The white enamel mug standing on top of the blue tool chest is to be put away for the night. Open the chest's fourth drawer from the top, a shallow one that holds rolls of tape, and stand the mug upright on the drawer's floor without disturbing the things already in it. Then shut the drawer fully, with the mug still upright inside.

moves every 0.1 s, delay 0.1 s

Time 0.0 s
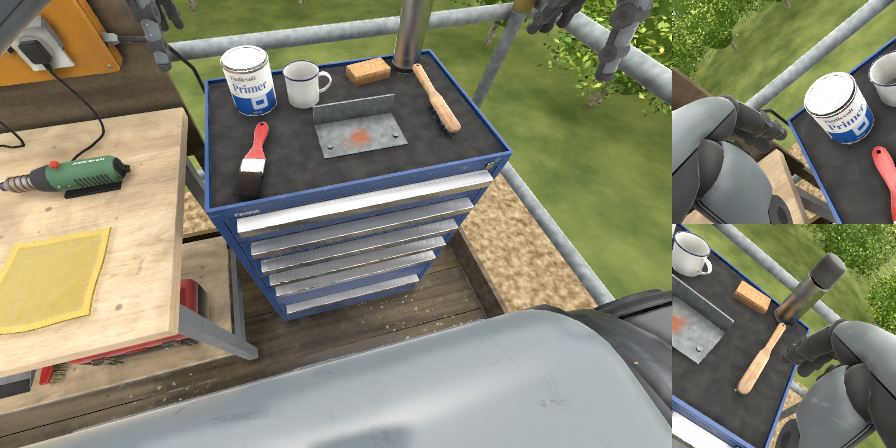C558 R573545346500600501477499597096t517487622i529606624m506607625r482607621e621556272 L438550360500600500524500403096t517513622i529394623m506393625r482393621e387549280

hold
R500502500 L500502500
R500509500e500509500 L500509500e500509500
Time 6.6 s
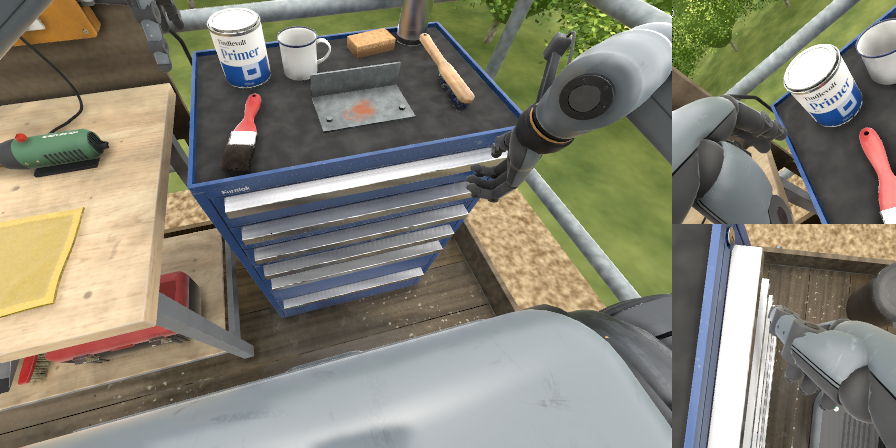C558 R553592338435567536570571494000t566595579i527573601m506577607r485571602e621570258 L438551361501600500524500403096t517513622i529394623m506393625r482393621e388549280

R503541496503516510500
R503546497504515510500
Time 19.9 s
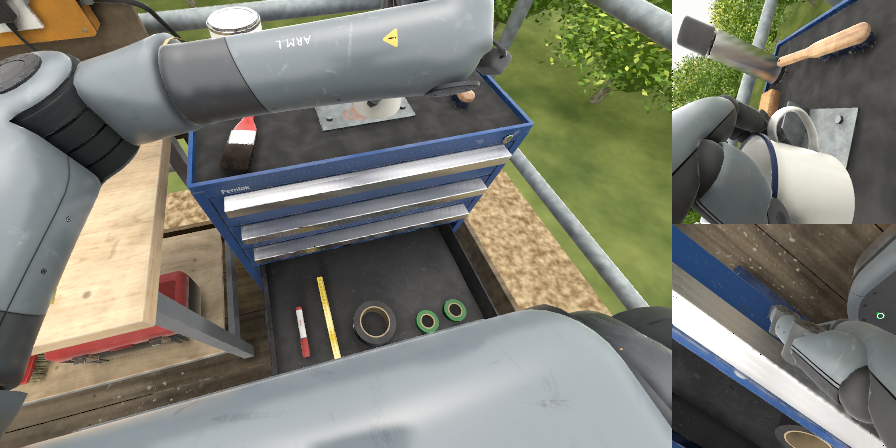C558 R565683265476493597498600506000t566595579i527573602m506577607r485571602e603580209 L519563353466592521462507408072t518498624i527411625m506408625r484412621e438541304

L531527463500501499500e521501500
L526534464499504500500
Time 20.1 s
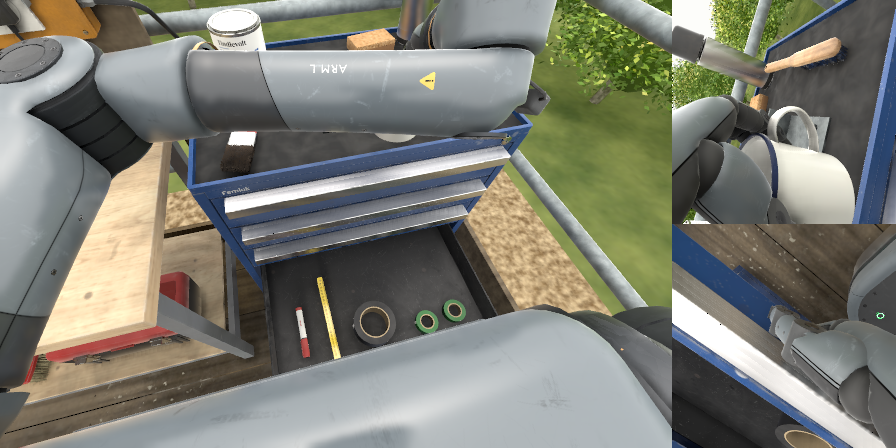C558 R565684265476493597498600507000t566595579i527573602m506577607r485572602e602581209 L527569345465591521462507408072t518498624i527411625m506408625r484412621e443540304

Ri500501500 L521537466499507500500
L515542468500510500500
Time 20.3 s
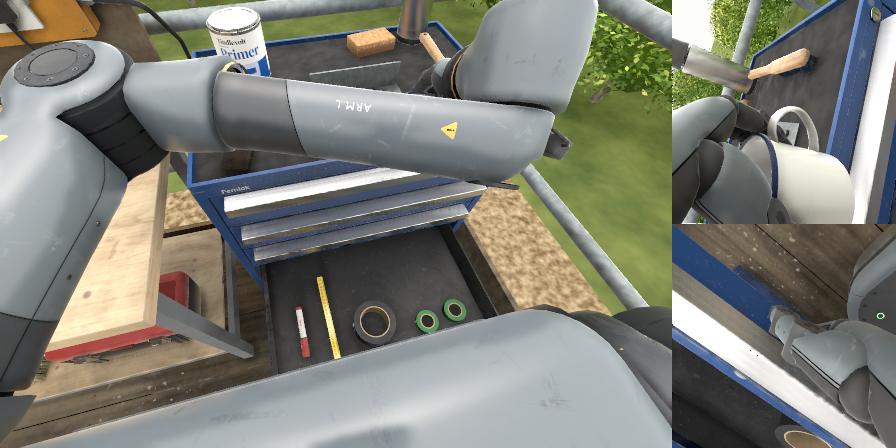C558 R565683266476493597498600506000t566595579i527573602m506577607r485571602e603580209 L532575337466591522460507409072t518498624i527411625m506408625r484412621e447541304

L508545470500513500500
L501548471500516500500e485517500
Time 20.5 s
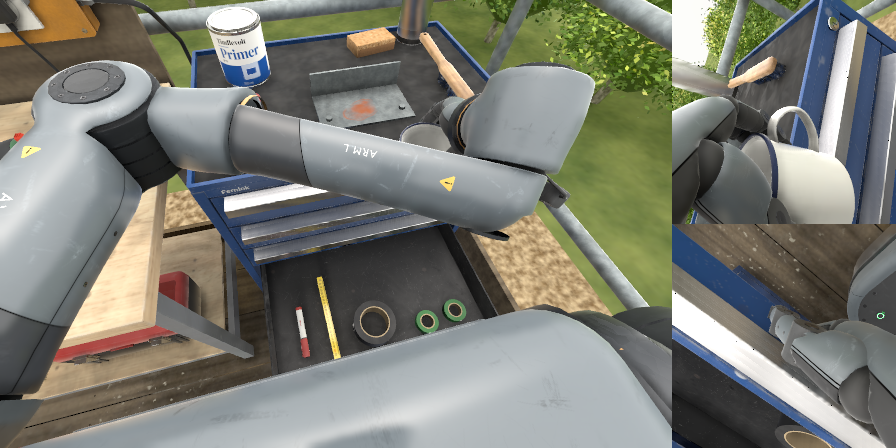C558 R565683265476493597498600506000t566595579i527574602m506577607r485571602e603580209 L536585331467591524454507412072t518498624i527411625m506408625r484412621e448546304

L495549475499518499500e480515500
L491550478499518500500
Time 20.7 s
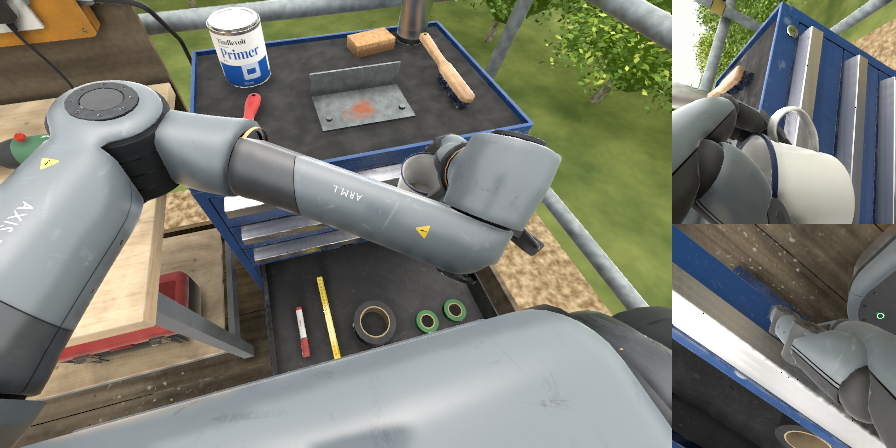C558 R565683266476493597498600506000t566595579i527574602m506577607r485571602e603581209 L537595325470591528444507418072t518498624i527411625m506408625r484412621e446550305

L488550481500518500500
L485551484500518500500
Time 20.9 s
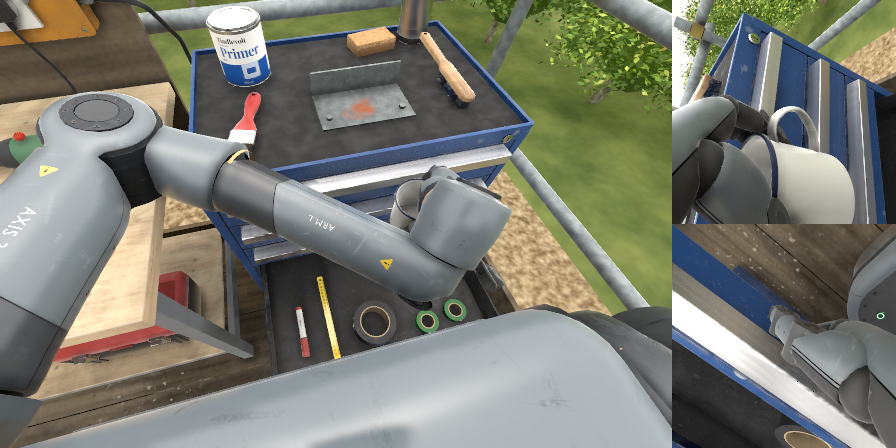C558 R565683266476493597498600506000t566595579i527574602m506577607r485571602e603580209 L536603321474592531435507424072t518498624i527411625m506408625r484412621e441553304

L483552487499516500500e474515495
Ri500499499 L482552491499515500500e476514494
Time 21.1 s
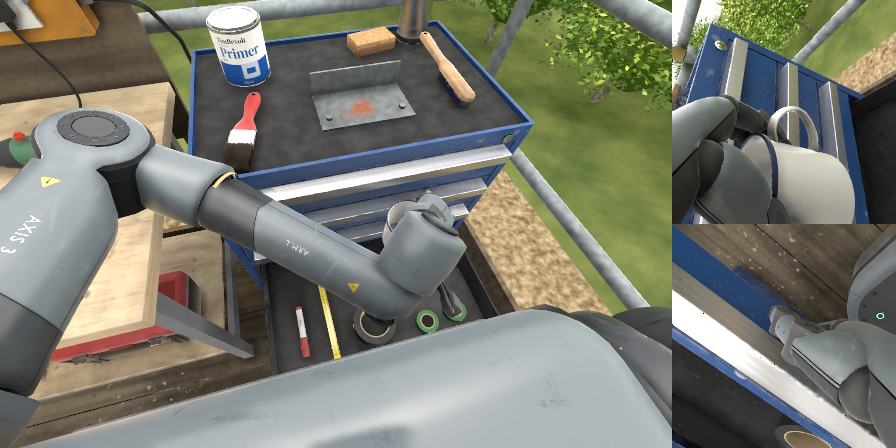C558 R565683266476493597498600506000t566595579i527574602m506577607r485571602e603580209 L532617317479591535424507436072t518498624i527411625m506408625r484412621e435557304

L481552494500514499500e477517492
L480553497500512500500e479520491
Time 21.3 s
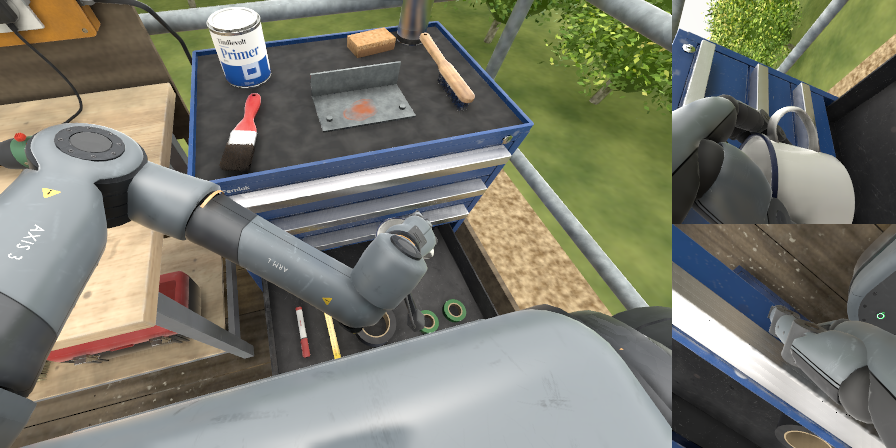C558 R565683266476493597498600506000t566595579i527574602m506577607r485571602e603581209 L529629315483591537417507445072t518498624i527411625m506408625r484412621e431560302

L480553500499510500500e483521490
L481552503499508500500e486521490
